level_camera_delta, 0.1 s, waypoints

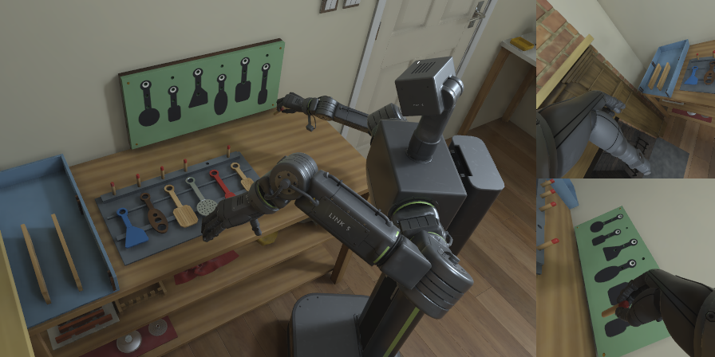R 163 1081 1432, -33 78 53, -86 -49 17, 4, tips 13 32 104, 20 48 105, 5 48 105, -8 33 49, -18 33 45. L 4 730 564, 0 100 0, 100 0 1, 81, tips 13 10 103, 18 -89 104, 3 -90 105, -11 -90 102, -24 -88 86. Base. Camera 1276, 7 71 70, 99 -10 0

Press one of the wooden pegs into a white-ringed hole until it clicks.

R490480550537500521496t501510496i499495499m500495498r500500500l500500499 L500500500500500500500 B500500500
